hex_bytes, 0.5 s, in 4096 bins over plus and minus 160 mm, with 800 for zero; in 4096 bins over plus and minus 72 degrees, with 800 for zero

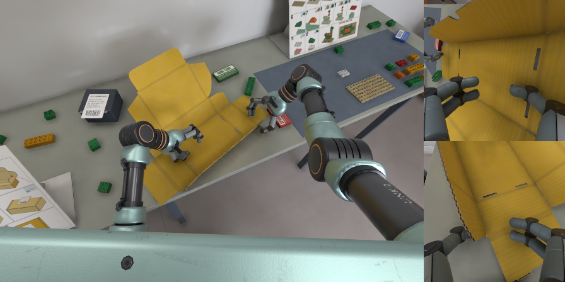R 161 660 464, -57 81 -13, -39 -12 91, 46, tips 0 -32 130, 12 31 131, -12 31 131. L -64 650 351, 55 78 29, -55 60 -57, 46, tips 0 32 129, 12 -31 131, -12 -31 131. Base. Head 2 60. Camera 682, 0 87 50, 100 0 0

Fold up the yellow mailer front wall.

98988394783C807840A3D8008008008008008008008008007FB8047FE800800800A26800800800800800800800800800800800800800800
